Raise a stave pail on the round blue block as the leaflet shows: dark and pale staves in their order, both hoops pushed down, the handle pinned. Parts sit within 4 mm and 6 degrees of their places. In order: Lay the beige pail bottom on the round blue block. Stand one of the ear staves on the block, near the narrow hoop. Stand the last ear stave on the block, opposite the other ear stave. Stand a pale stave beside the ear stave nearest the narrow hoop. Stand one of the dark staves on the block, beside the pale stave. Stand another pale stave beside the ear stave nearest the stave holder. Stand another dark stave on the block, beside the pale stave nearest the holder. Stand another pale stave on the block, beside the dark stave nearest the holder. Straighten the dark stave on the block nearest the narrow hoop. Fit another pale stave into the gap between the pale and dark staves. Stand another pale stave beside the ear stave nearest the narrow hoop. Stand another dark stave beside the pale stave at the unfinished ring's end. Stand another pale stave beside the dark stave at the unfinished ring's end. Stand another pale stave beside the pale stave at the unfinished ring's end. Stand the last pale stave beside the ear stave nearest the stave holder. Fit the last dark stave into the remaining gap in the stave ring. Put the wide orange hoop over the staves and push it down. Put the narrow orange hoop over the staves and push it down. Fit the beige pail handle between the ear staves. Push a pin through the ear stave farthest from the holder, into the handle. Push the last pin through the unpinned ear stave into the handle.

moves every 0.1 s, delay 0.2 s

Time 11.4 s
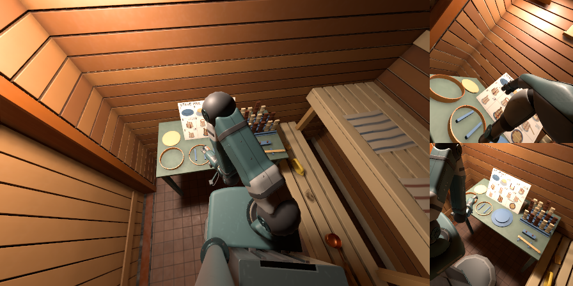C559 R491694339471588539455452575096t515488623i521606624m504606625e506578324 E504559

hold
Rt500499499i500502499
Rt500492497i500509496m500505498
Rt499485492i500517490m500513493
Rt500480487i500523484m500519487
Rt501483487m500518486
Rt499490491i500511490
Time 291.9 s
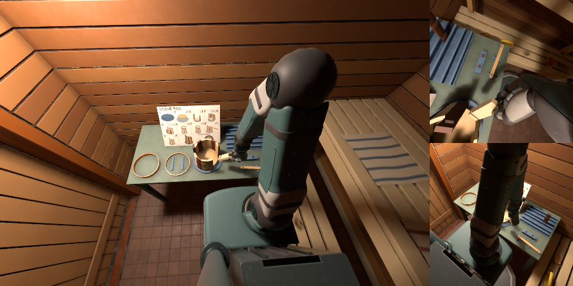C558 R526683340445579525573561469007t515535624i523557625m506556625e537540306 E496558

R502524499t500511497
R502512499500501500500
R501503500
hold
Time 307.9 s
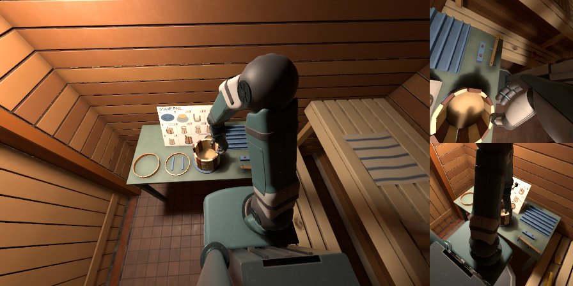C558 R503673350451586515575551458029t515525624i524569625m506569626e526541304 E496558

R500500521507458505500
R500500520507457504500
R500500520508456502500
R499500520508456501500
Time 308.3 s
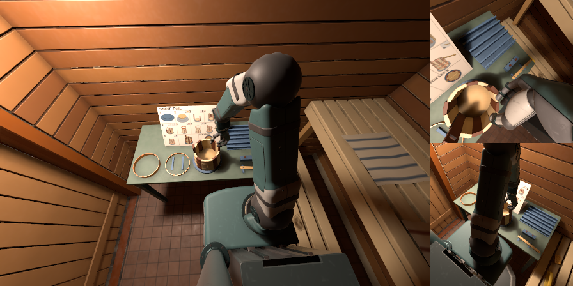C558 R503673358441580487579560512029t515525624i524569625m506569626e529542308 E496558

R498499519508455499500
R497499519509454498500
R497499518510454497500
R497499517510454496500
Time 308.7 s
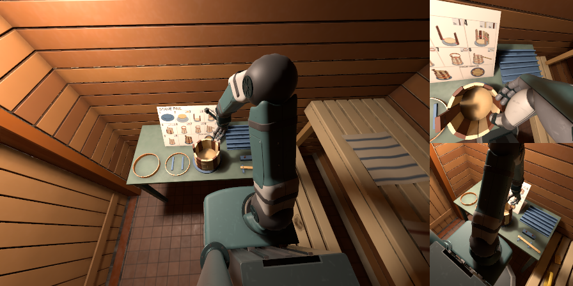C558 R503673367462583459545555570029t515525624i524569625m506569626e529545313 E496558

R497499516510455495500
R497500514509459494500
R497500509507470495500
R498499506505482497500
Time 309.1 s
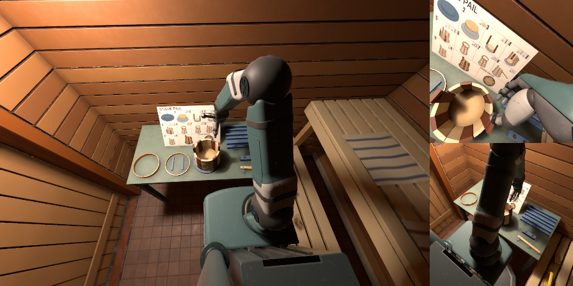C558 R503673374494590457497543590029t515525624i524569625m506569626e528547315 E496558

R499499502502491498500
R500500500
R500500500500500500500
R500500500
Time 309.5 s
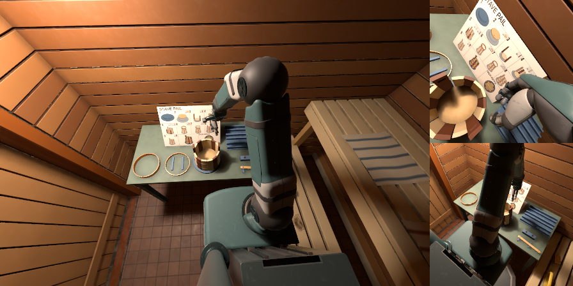C558 R503673377512593465470537588029t515525624i524569625m506569626e527547315 E496558

B499500499
B490500492
B476500480
B462501469
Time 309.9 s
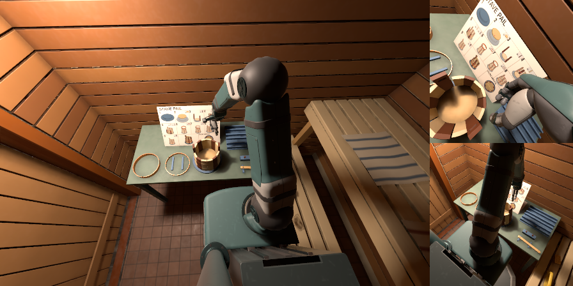C558 R503673377512593464470537588029t515525624i524569625m506569626e527547315 E496558

R502498496 B454501463
B455501465
B464501471
B479500483
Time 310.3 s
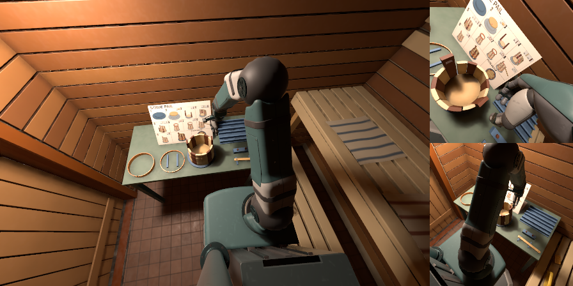C558 R503673377512593465470537588029t515525624i524569625m506569626e526548318 E496558

R499501503 B494500498
B502500509
R499501502 B505500518
B506500528
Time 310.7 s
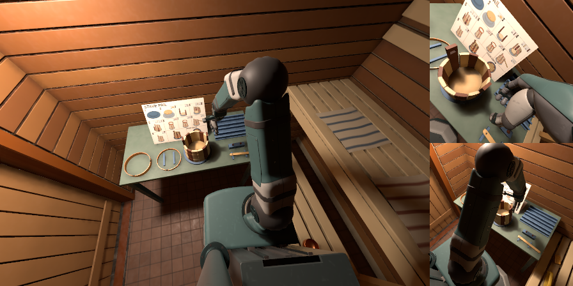C558 R503673377512593465470537588029t515525624i524569625m506569626e527547315 E496558

R499499498 B508500536
B509501544
B511501552
B513501559
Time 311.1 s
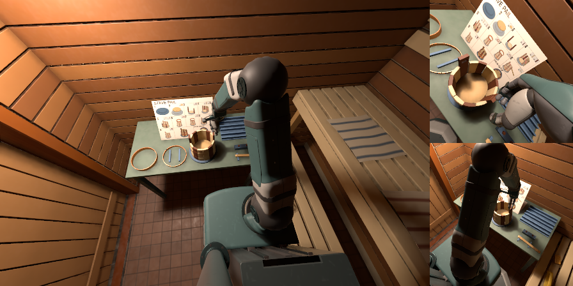C558 R502672377512593465470537588029t515525624i524569625m506569626e528547315 E496558

B514501564
B515501569
R499500500 B515501573
B516501578
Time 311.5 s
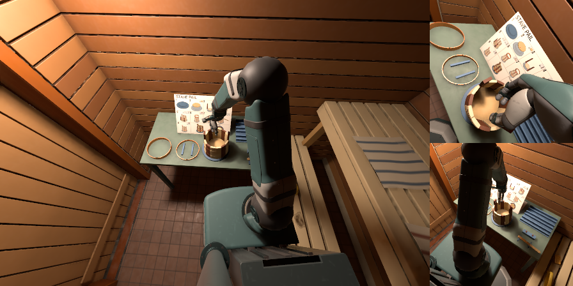C558 R503673377512593465470537588029t515525624i524569625m506569626e529547315 E496558

B517501579
B517501580
B517502581
B517502579
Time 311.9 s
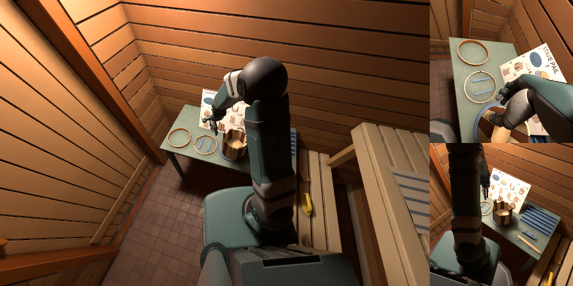C558 R502673377512593465470537588029t515525624i524569625m506569626e529547315 E496558

B516501575
B515501572
B515501569
B514501565
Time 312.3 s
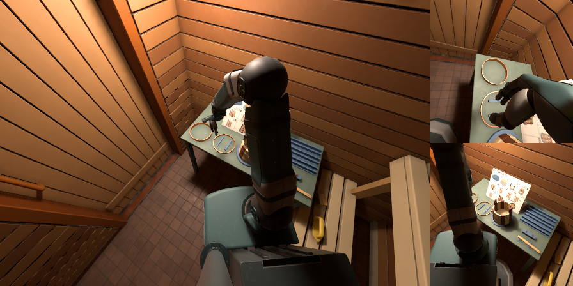C558 R502673377512593464470538588029t515525624i524569625m506569626e529547315 E496558

B512501558
B511501551
R501500499 B509501543
B507501535
